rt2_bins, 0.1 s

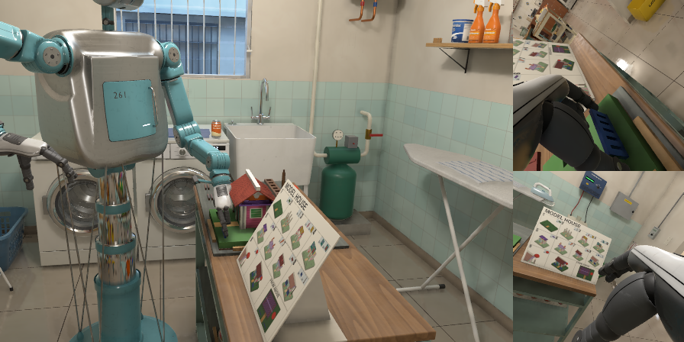R 337 -431 1131, 16 36 -92, 88 38 30, 96, tips 15 -12 123, 21 106 124, 4 106 125. L 434 102 865, 9 10 -99, -72 69 0, 56, tips 15 2 125, 15 -95 125, 6 -44 74. Base. Camera 1279 -980 1450, -53 80 -27, 83 56 4

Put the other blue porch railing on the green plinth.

0 128 128 128 128 128 128 0 128 128 128 128 128 128 128 128 128 128 128 128 128 128 128 107 128 128 128 128 128 128 128 128 128 128 128 128
